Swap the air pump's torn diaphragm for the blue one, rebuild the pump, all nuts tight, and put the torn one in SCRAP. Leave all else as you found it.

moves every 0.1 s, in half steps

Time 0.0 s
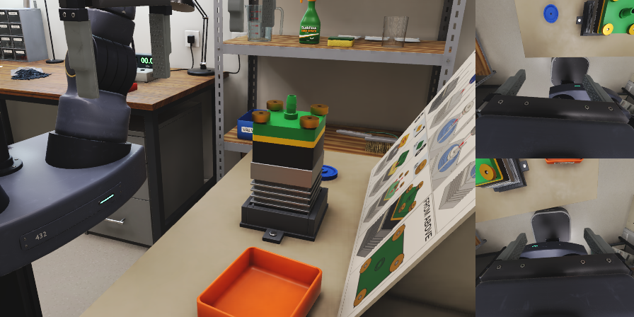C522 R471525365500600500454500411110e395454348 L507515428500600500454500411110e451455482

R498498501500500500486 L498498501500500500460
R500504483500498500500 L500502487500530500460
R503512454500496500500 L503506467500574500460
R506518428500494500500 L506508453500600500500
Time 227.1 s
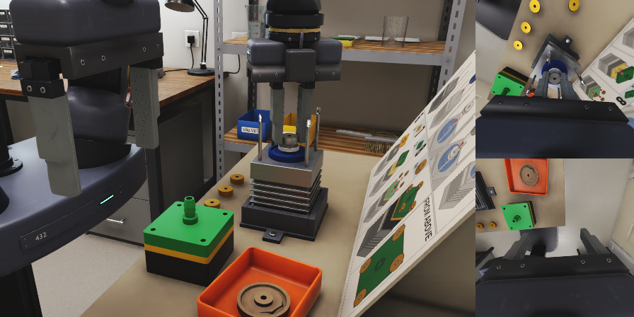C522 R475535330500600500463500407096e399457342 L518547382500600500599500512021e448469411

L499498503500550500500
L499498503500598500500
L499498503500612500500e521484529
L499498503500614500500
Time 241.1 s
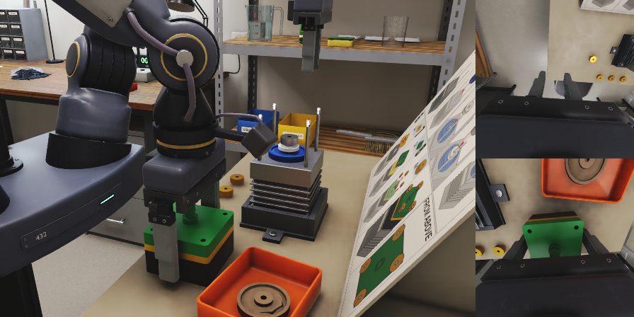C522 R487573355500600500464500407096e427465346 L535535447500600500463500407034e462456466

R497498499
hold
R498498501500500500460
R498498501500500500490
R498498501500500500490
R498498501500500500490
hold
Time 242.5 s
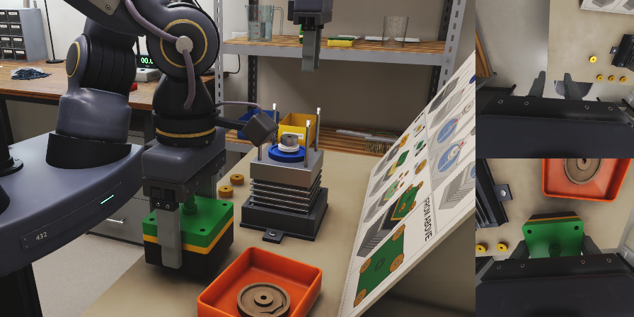C522 R487568355500600500464500407080e425464346 L535535447500600500463500407034e462456466

R501414502
R505390507
R510374511
R519374518500502500500
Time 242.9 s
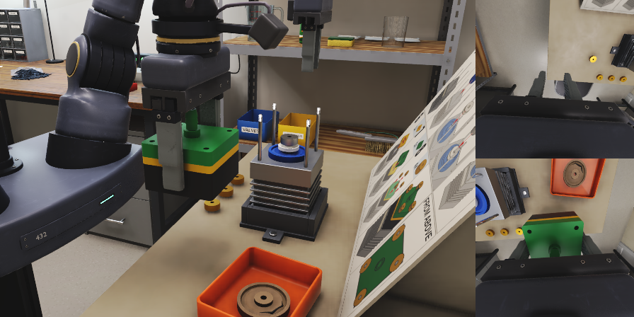C522 R489544357500600500464500407080e416460347 L535534447500600500463500407034e462456466

R534380530
R553402547
R572426563
R587466575
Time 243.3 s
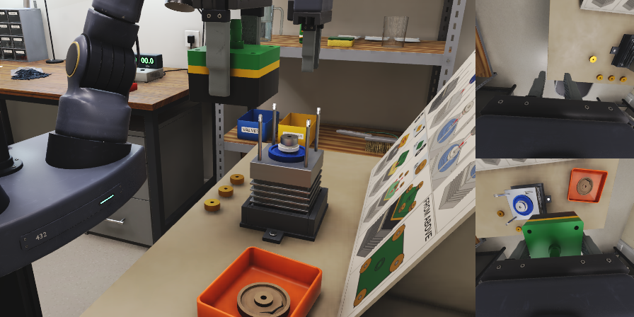C522 R503524368499600500463500407080e423461353 L535535447500600500463500407034e462456466

R590498578
R578522567
R556534548
R527534522
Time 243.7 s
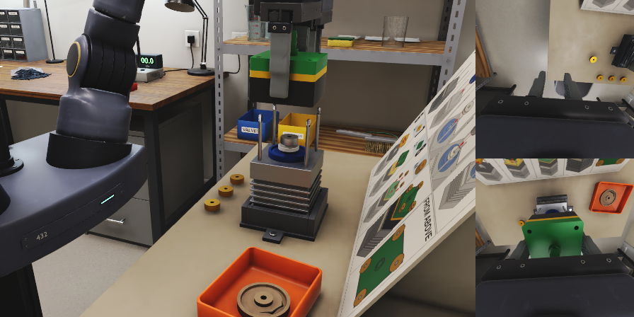C522 R517529381499600500463500407080e441471364 L535535448500600500463500407034e462456466

R506526504
R497512497
R497502499
hold
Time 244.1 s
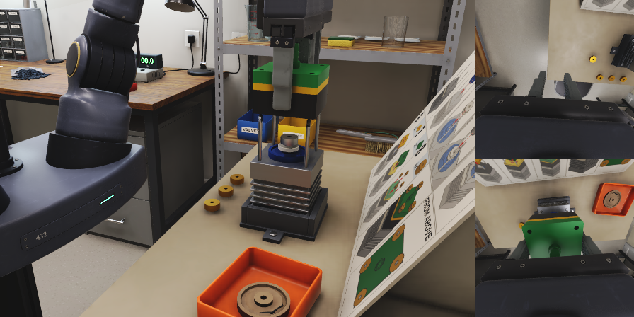C522 R518533382500600500463500407080e442471364 L535535447500600500463500407034e461456466

hold
hold
R497500499500502500500
R497506499
R496510499
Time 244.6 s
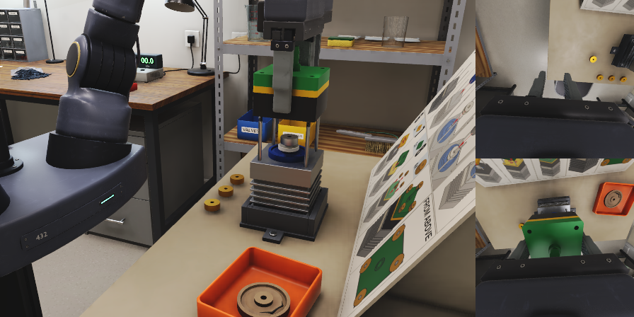C522 R518534382500600500463500407080e442472364 L535535448500600500463500407034e462456466

R496506499
hold
hold
R497506499
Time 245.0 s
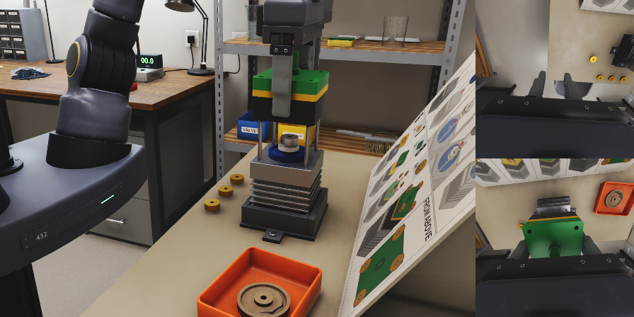C522 R518535382500600500463500407080e442472364 L535535447500600500463500407034e462456466

R497516499
R497520499
R497524499
R497530499
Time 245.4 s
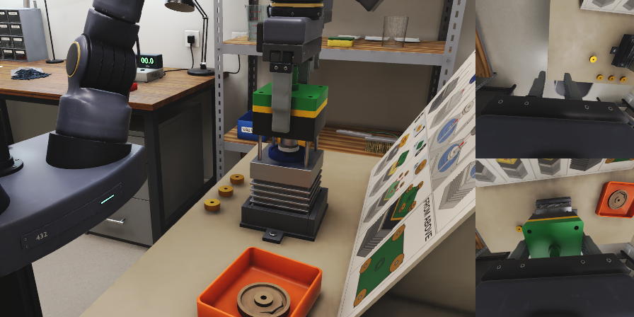C522 R518541382500600500463500407080e443472363 L535535447500600500463500407034e462456466

R497536499
R496534499
R496528499
R497516499
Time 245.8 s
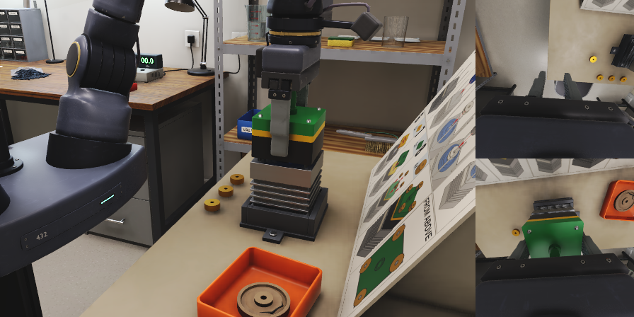C522 R518549382500600500463500407080e444473363 L535535447500600500463500407034e462456466

R497510499
hold
hold
R497498499
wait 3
R497500499500500500516
hold
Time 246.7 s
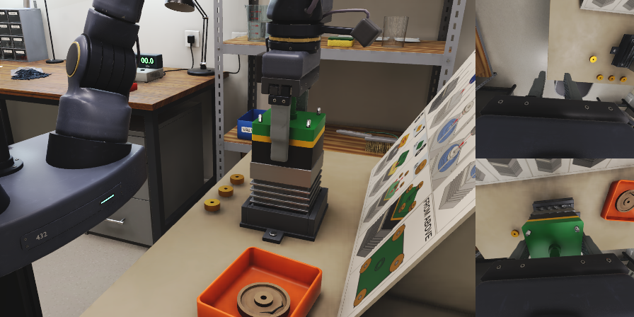C522 R518550382500600500463500407080e444474363 L535535448500600500463500407034e462456466

hold
hold
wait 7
R496498499
hold
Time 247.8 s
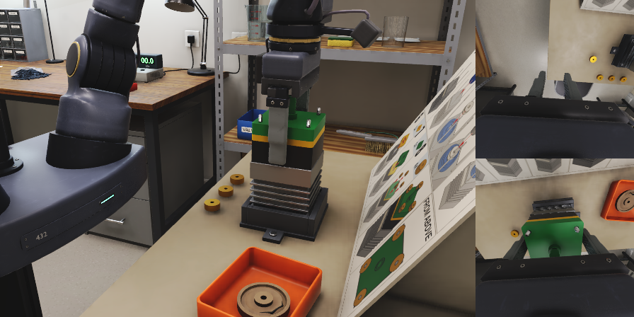C522 R518550382500600500463500407096e444474363 L535535447500600500463500407034e462456466

hold
hold
R497486499
R497472499
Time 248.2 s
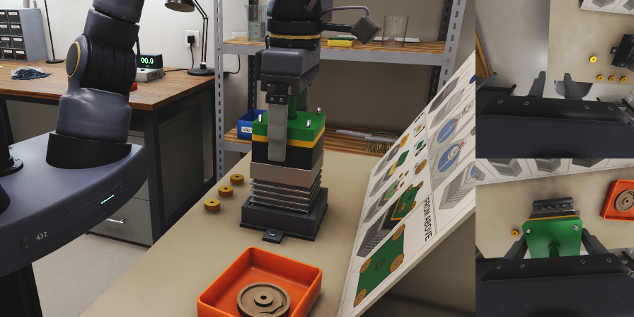C522 R518548382500600500463500407096e444473363 L535535447500600500463500407034e462456466

R498456501
R497442499 L494500496
R497426499 L480508473
R494416496500500500514 L462518448
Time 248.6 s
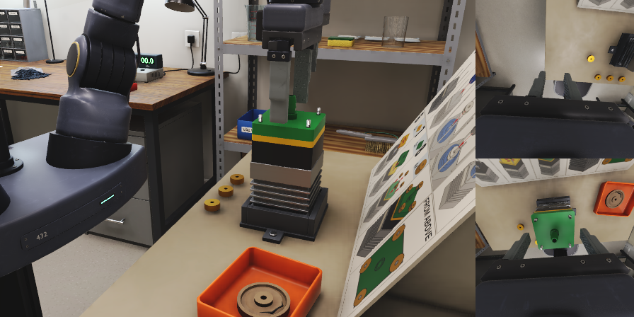C522 R518534382500600500463500407096e442472363 L533536444500600500463500407034e461455466

R481416482 L445526426
R464426460 L434530411
R441462432 L430532408
R425498412 L429534405
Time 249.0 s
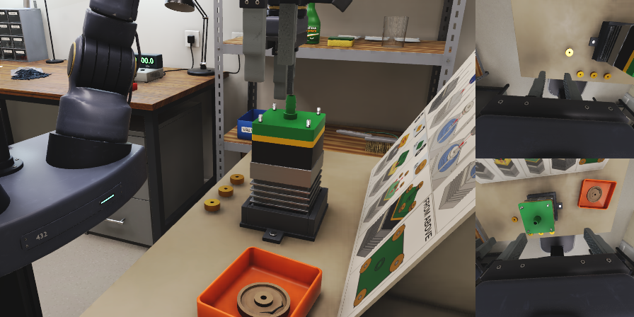C522 R509523371500600500463500407110e434466359 L519543425500600500463500407034e458454464

R418518404 L431534404
R416524405 L432536406
R419526406 L432538408e492500443
R420526408 L433542409e491504435
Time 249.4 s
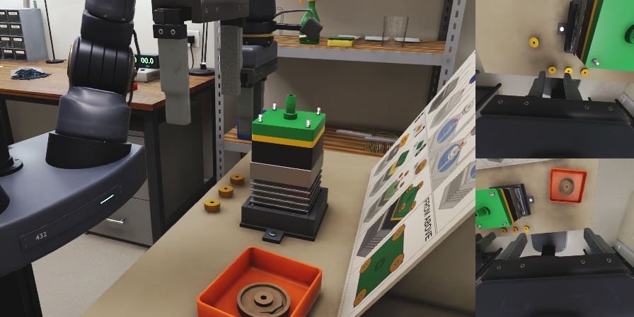C522 R491528350500600500463500407110e415459348 L504552404500600501463501407034e456454454

R420526410 L434546413e492508433
R423526411 L438552418
R438522429 L455554440
R453516447 L471554462
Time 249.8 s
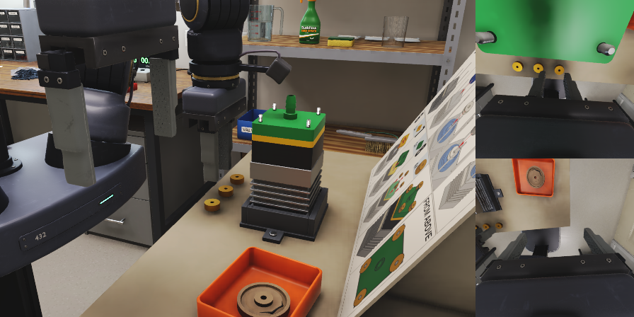C522 R476534332500600501463501407110e402457342 L493564388500600501463501407034e455457439

R473508472 L485544482
L495528498
L499512503
hold
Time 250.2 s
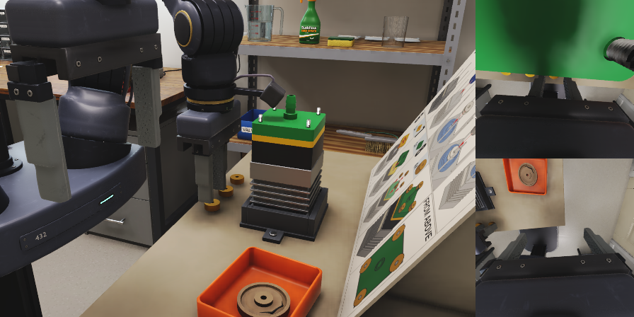C522 R474535329500600500463500407110e399457342 L492570386500600500463500407034e456459433

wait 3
L501500502
R501498504 L501500504
hold
hold
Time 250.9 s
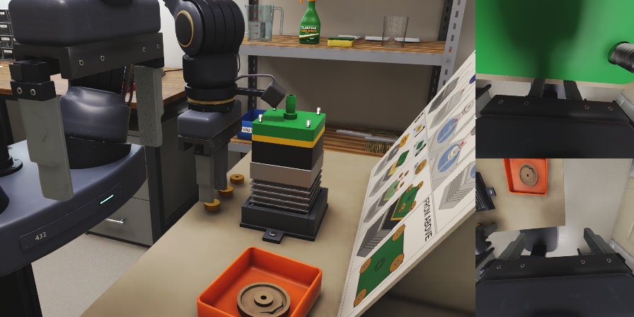C522 R475535330500600500463500407110e399457342 L492570387500600500463500407034e457459434

hold
L496512501
L496526501
L497526503
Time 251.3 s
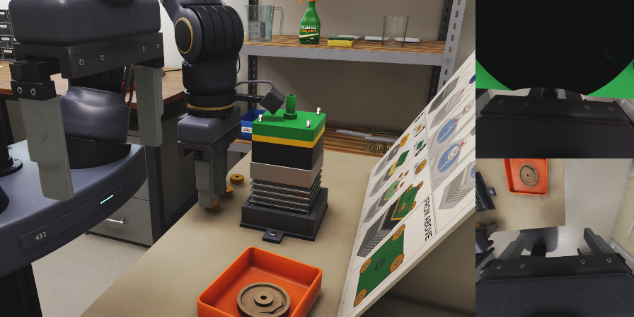C522 R475534330500600500463500407110e399457342 L492572387500600500463500407034e457459432

L497518503500500500466
hold
hold
hold
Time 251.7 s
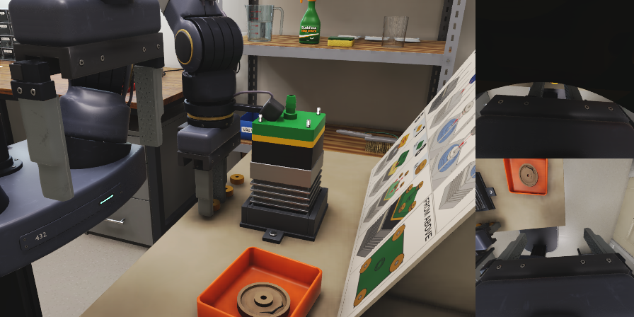C522 R475535330500600500463500407110e399457342 L492575387500600500463500407034e458460431

hold
hold
hold
hold
L498486501
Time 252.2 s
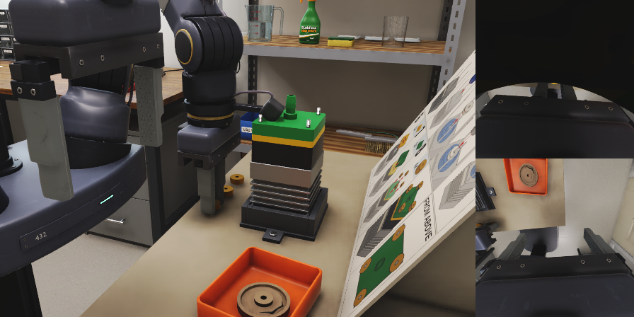C522 R475535330500600500463500407110e399457342 L492575387500600500463500407021e458460431

L498470501
L501446502
L501428502
L501410504
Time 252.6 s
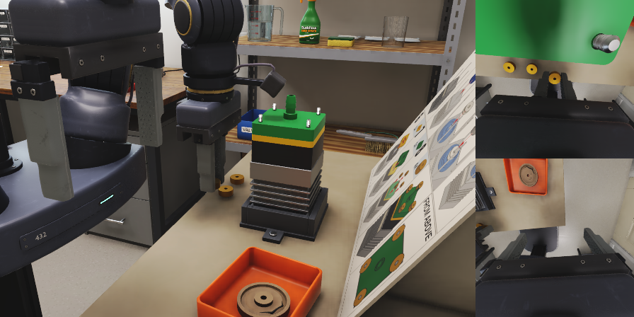C522 R475535330500600500463500407110e399457342 L492564387500600500463500407021e455457437

L506400504500496500500
L508414504500468500500
L507430502500438500500
L508442504500416500500
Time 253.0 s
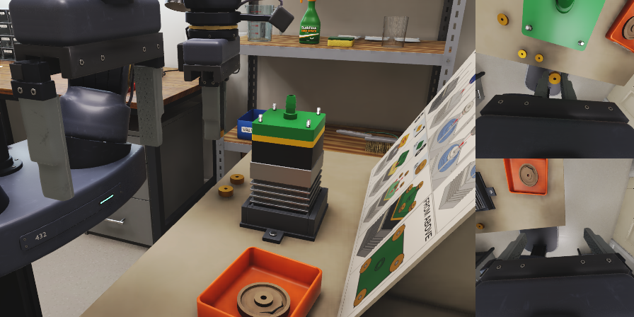C522 R475535330500600500463500407110e400457342 L493545387500600500486500401021e450454445

L512444504500404500500
L517444505500398500500e474498488
L522446507500398500500e477500483
L531456508500398500500e487502477
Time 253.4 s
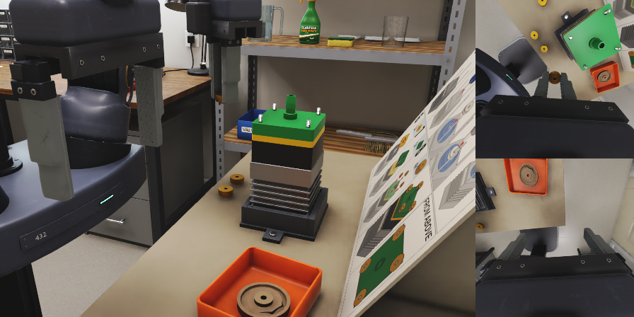C522 R475535330500600500463500407110e400457342 L497533388500600500557500418021e445453443

L542468510500398500500e495506470
L550484514500398500500e501510461
L552498515500400500500
L550512514500400500500
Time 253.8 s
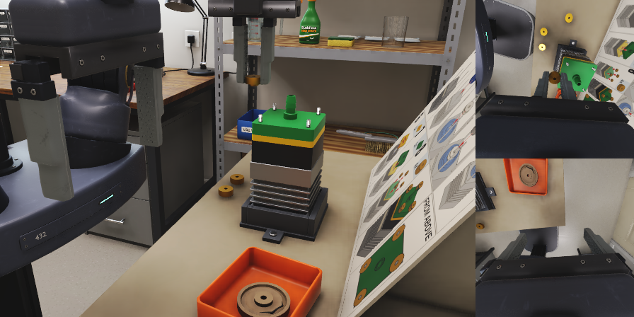C522 R475535330500600500463500407110e400457342 L508529391500600500598500482021e445455435

L543520512500408500500
L526524507499444498500
L508522504499482498500
L499514503
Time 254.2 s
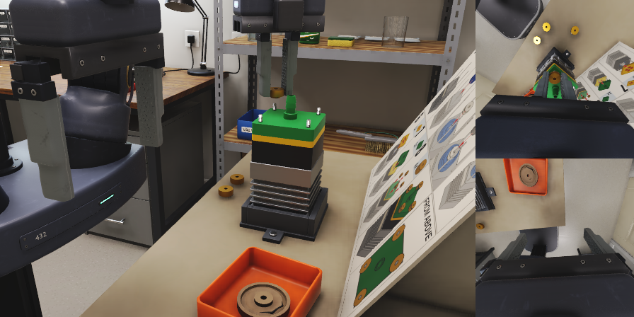C522 R475535330500600500463500407110e399457342 L514534392500600500597500526021e447458429

hold
hold
hold
L496500501
L496502501
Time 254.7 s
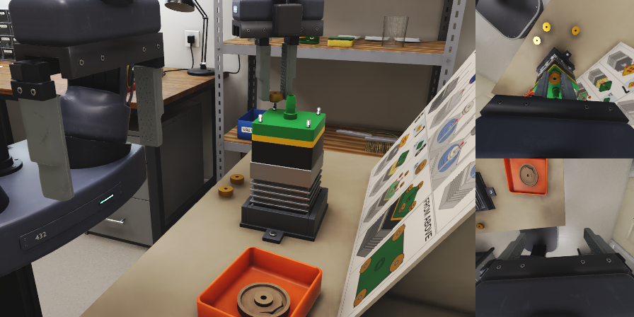C522 R475535330500600500463500407110e399457342 L514535392500600500597500526021e447458429

L499504503
L499508503
L498510501
L498508501
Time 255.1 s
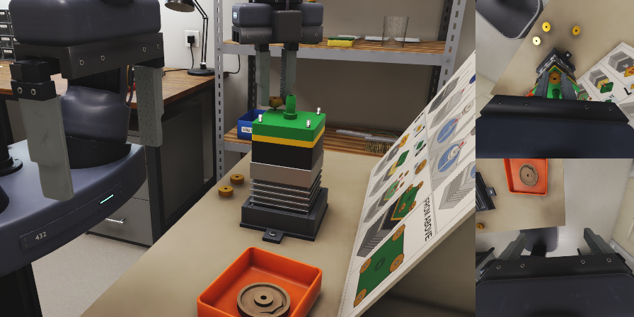C522 R475535330500600500463500407110e400457342 L514537392500600500597500526021e447458428

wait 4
L498500501
hold
hold
L498500501500548500500
L498500501500594500500
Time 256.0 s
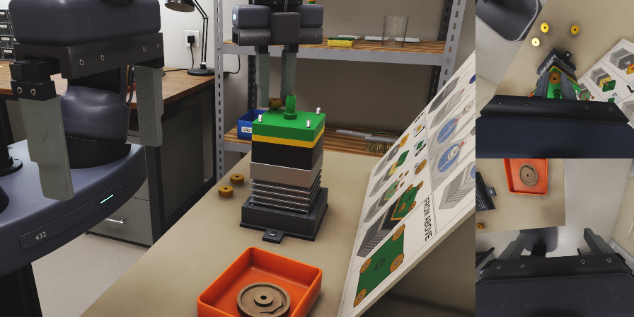C522 R475535330500600500463500407110e400457342 L514537392500600500599500512021e448458430

L498500501500610500500
L498500501500610500500
L496500501500612500500
L496500501500612500500
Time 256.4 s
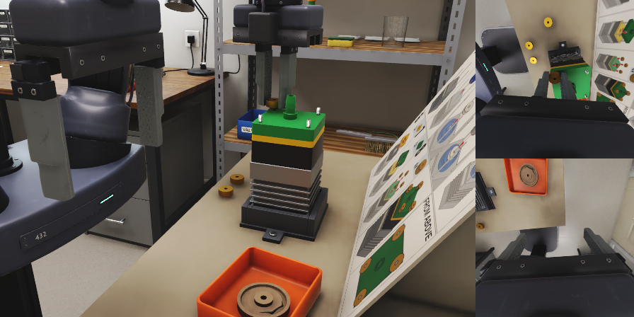C522 R475535330500600500463500407110e400457342 L514537392500600500575500434021e453456437

L496500501500612500500
L496500501500614500500
L496500501500612500500e519502517
L496500501500610500500
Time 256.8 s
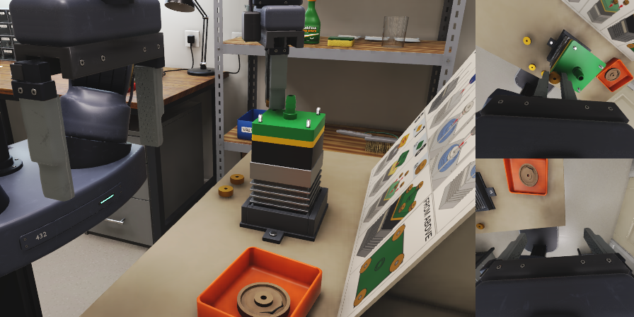C522 R475535330500600500463500407110e399457342 L514537392501600500500500400021e458456443

L496500501500612500500
L496500501500610500500
L496500501500612500500
L496500501500612500500
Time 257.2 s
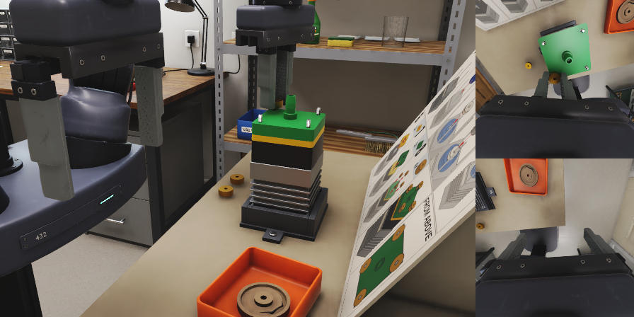C522 R475534330500600500463500407110e399457342 L514537392500600500424500435021e462457447

L496500501500610500500
L496500501500610500500
L496500501500610500500
L496500501500610500500
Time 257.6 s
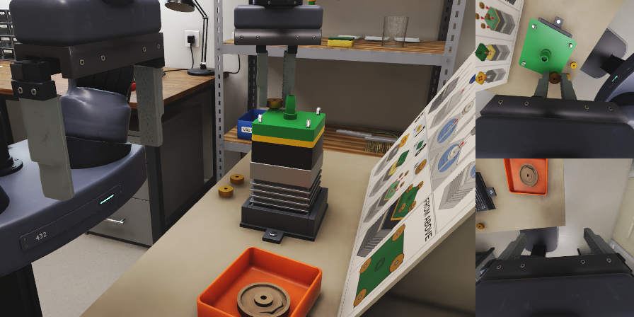C522 R475534330500600500463500407110e399457342 L514538392500600500401500514021e466458451

L496500501500612500500e513504506
L496500501500612500500
L496500501500610500500
L498500501500610500500
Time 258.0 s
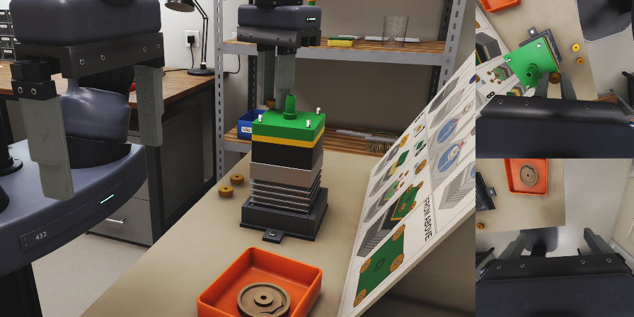C522 R475534330500600500463500407110e399457342 L514538392499600500444500583021e469459453

L498500501499612498500
L498500501499604498510
L498500501500566500500
L498500501500524500500
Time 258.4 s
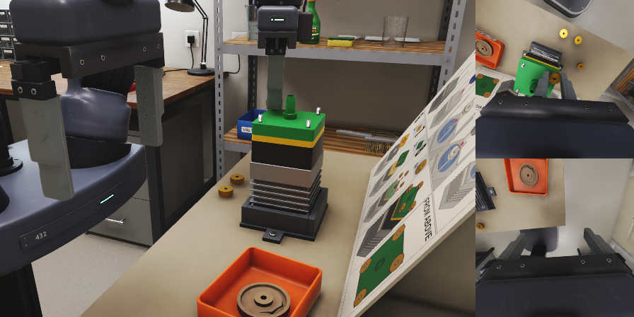C522 R475534330500600500463500407110e399457342 L514538392500600500511500599021e472460456

hold
L499500503500492500500
L499498503500452500500
L498498501500410500500
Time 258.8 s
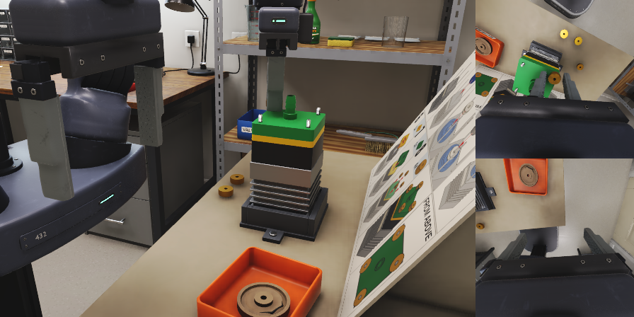C522 R475534330500600500463500407110e399457342 L514538392500600500497500600031e472460455

L498498501499392498500
L498500501500388500500
L499498503500392500500
L498498501500390500500e481494482
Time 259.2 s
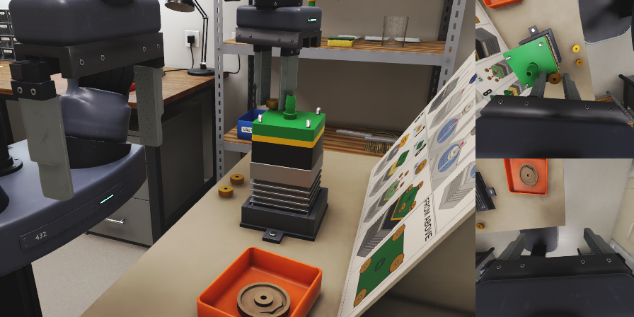C522 R475534330500600500463500407110e399457342 L514538392500600500425500566031e469459453

L498498501500388500500
L498500501500388500500
L499500503500388500500
L499498503500390500500
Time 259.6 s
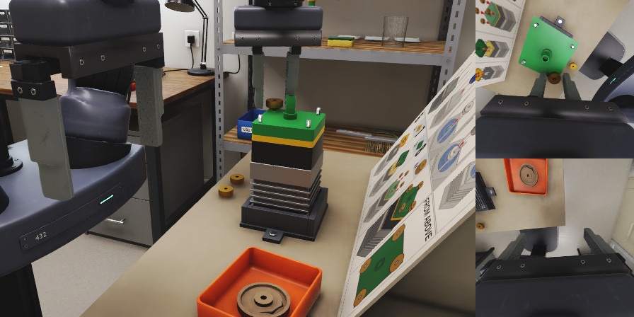C522 R475534330500600500463500407110e399457342 L514538392500600500401500488031e465457449

L499498503500388500500
L498498501500390500500
L498500501500390500500
L498500501500388500500e478498476
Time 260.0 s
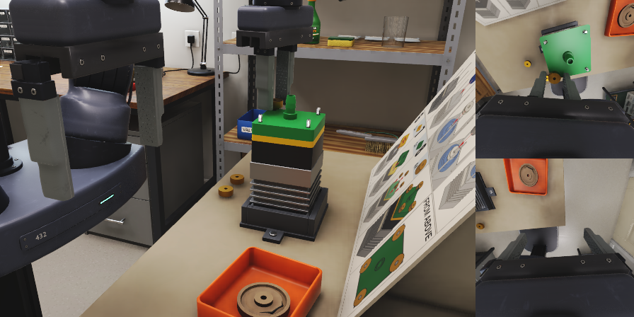C522 R475534330500600500463500407110e399457342 L514538392500600500444500417031e461457446

L498498501500390500500
L498498501500390500500
L499500503500390500500
L499500503500388500500
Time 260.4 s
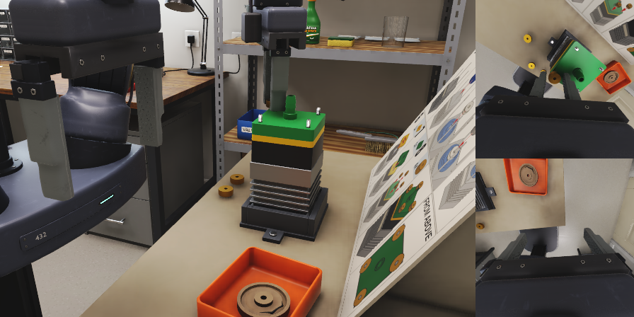C522 R475534330500600500463500407110e399457342 L514538392500600500526500403031e457456441

L498498501500392500500
L498498501499390498500e476502468
L499498503499388498500
L499498503500388500500
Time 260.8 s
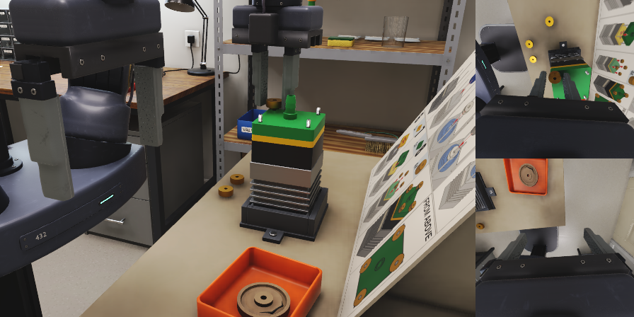C522 R475534330500600500463500407110e399457342 L514538392500600500589500454031e451457435

L499500503500390500500
L498500501500390500500
L498498501498388501500
L499498503500396500469
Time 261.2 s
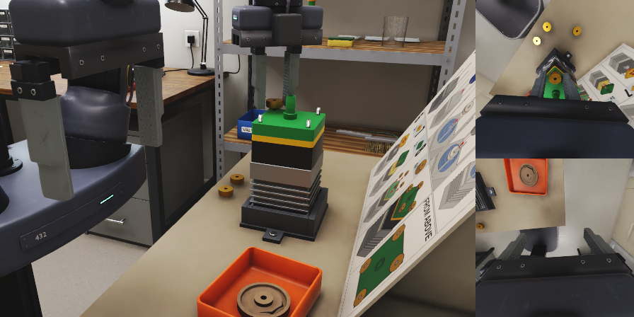C522 R475535330500600500463500407110e400457342 L514538392500600500593500537031e447459428

L499500503500438500500
L498500501500480500500
hold
hold
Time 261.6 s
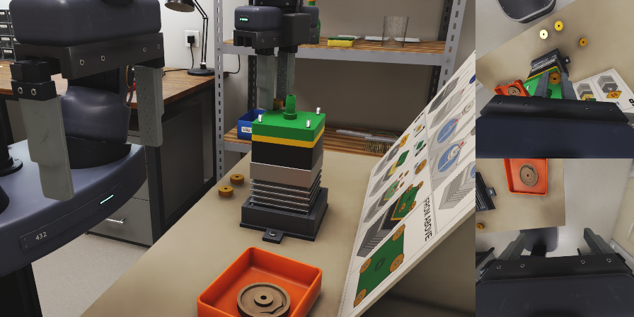C522 R475535330500600500463500407110e400457342 L514538392500600500579500562022e445460425

hold
L496498501500508500500
L496498501500548500500
L496498501500590500500e518492525
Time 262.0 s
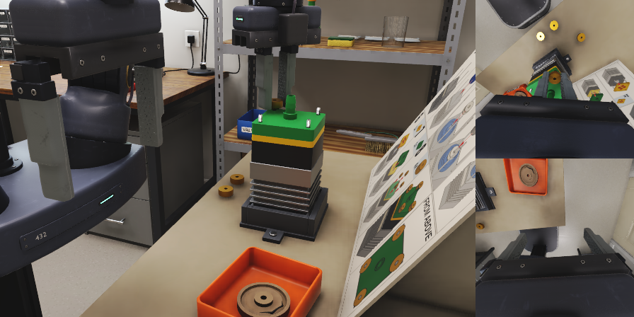C522 R475535330500600500463500407110e399457342 L514538392500600500587500549021e446459426

L496498501500608500500
L496498501500612500500
L496498501500612500500
L496498501500612500500
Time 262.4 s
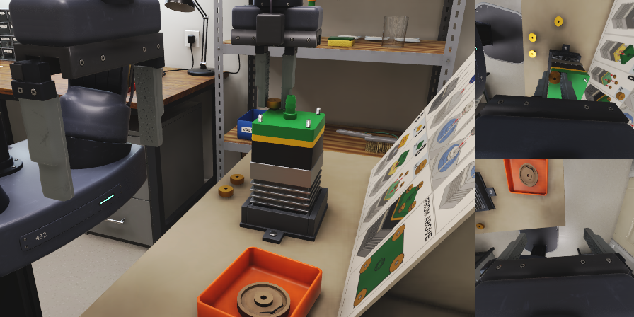C522 R475534330500600500463500407110e399457342 L514538392500600500595500468021e451457434

L498498501500610500500
L498498501500614500500
L498498501500616500500
L498498501500610500500
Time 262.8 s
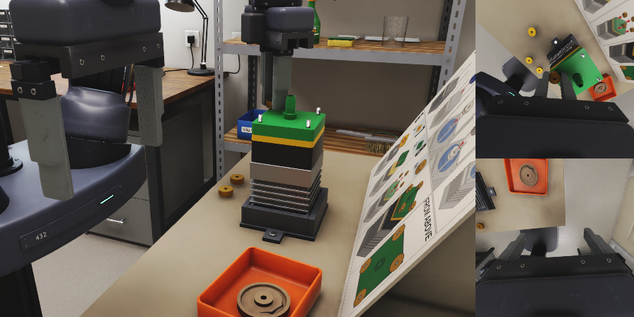C522 R475534330500600500463500407110e399457342 L514538392500600500529500404021e456456440

L498498501500610500500
L498498501500612500500e517502517
L498498501500610500500
L498498501500610500500
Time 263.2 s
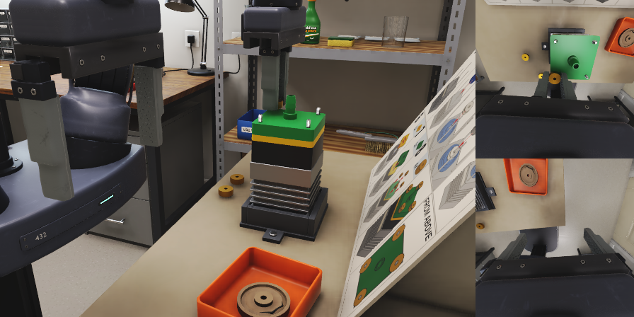C522 R475534330500600500463500407110e399457342 L514538392500600500448500415021e460457445

L498498501500610500500
L498498501500612500500
L498498501500610500500
L498498501500610500500
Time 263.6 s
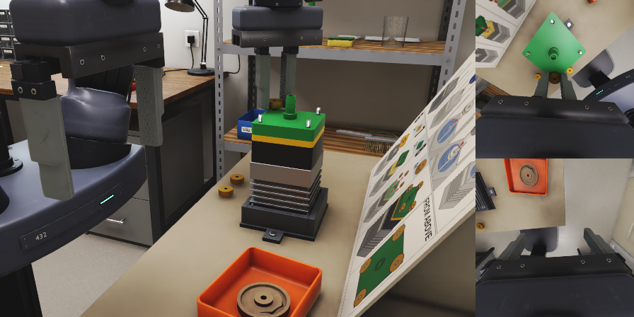C522 R475534330500600500463500407110e399457342 L514538392500600500402500483021e464457449

L496498501500612500500
L496498501500610500500
L496498501500612500500e512504509
L496498501500612500500
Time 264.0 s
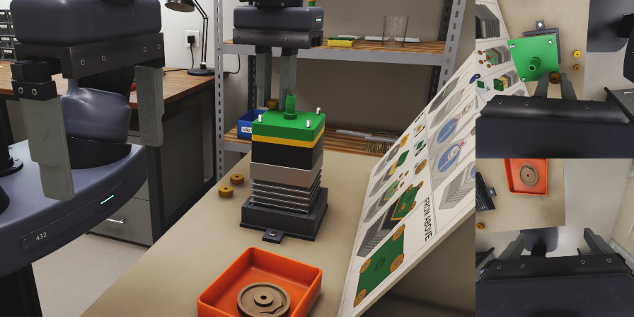C522 R475535330500600500463500407110e399457342 L514538392500600500416500554021e468458452

L496498501500610500500
L496498501500612500500
L496498501500612500500
L496498501500604500500
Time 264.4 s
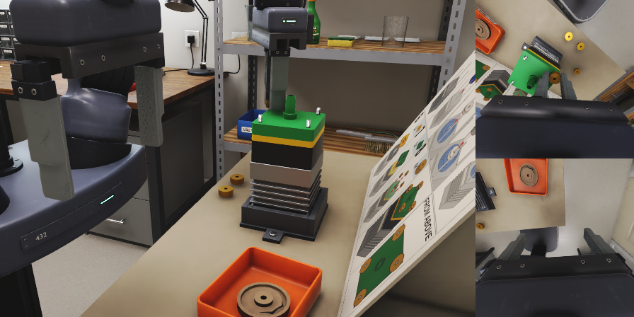C522 R475535330500600500463500407110e399457342 L514538392500600500494500600021e471460455

L496498501500562500500
L496498501500522500500
hold
hold
L496498501500498500510
